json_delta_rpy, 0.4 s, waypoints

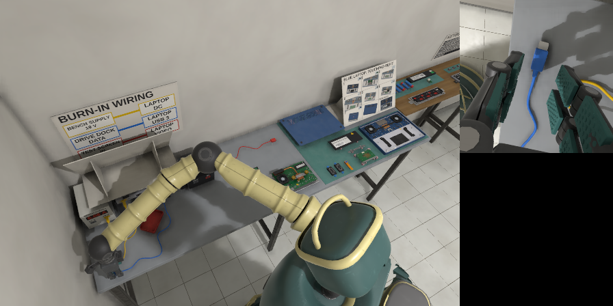R 744 237 53, 4 4 -100, 81 -59 1, 38. Base. Camera 175 324 1325, 32 -53 -79, -83 -55 3

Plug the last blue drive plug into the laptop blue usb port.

{"arm": {"position": {"x": -3.0, "y": -4.5, "z": -36.1}, "rotation": {"roll": 0.6, "pitch": 0.4, "yaw": 1.0}, "grip": 0.26}, "base": {"forward": -0.1, "left": 0.0, "turn_left": 0.0}}
